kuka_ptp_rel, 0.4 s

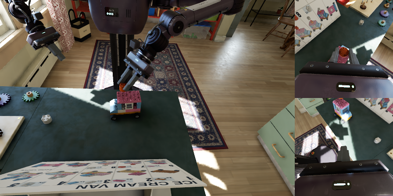R joints 108 118 -104 144 -58 20 -118, 331 -239 157, 35 62 -71, 87 -50 0, 0. L joints 107 53 -113 123 -34 -7 -77, 493 37 154, 41 -57 -71, -81 -58 0, 30. Torso joints 624. Base. Camera 942 61 553, -69 12 -72, 6 99 10

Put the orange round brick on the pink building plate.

L: PTP_REL {A1 -2.46, A2 2.94, A3 -1.64, A4 0.13, A5 2.15, A6 -1.69, A7 -3.00}
L: GRIP(0.0)
